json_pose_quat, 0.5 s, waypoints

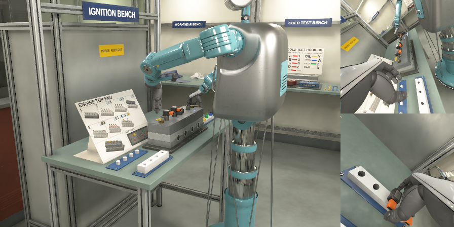R 461 -418 72, 0 0 -100, 100 -1 0, 43, tips 15 7 125, 15 87 126, 6 44 74. L 270 397 265, 0 0 -100, -50 87 0, 32, tips 16 -23 124, 24 -70 125, 6 -70 125. Base. Camera -383 1492 572, 46 -85 -25, -88 -47 0
{"right": {"position": [0.461, -0.418, 0.072], "rotation": [0.000, -0.710, -0.705, 0.002], "gripper": 0.043, "thumb": [0.015, 0.007, 0.125], "index": [0.015, 0.087, 0.126], "middle": [0.006, 0.044, 0.074]}, "left": {"position": [0.270, 0.397, 0.265], "rotation": [0.002, 0.258, -0.966, 0.002], "gripper": 0.032, "thumb": [0.016, -0.023, 0.124], "index": [0.024, -0.070, 0.125], "middle": [0.006, -0.070, 0.125]}, "base": [0.000, 0.000, 0.000]}

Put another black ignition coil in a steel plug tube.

{"right": {"position": [0.461, -0.419, 0.072], "gripper": 0.034, "thumb": [0.015, 0.013, 0.125], "index": [0.015, 0.080, 0.126]}, "left": {"position": [0.270, 0.397, 0.264], "gripper": 0.033, "thumb": [0.016, -0.024, 0.124], "middle": [0.006, -0.071, 0.125]}, "base": [0.000, 0.000, -0.001]}
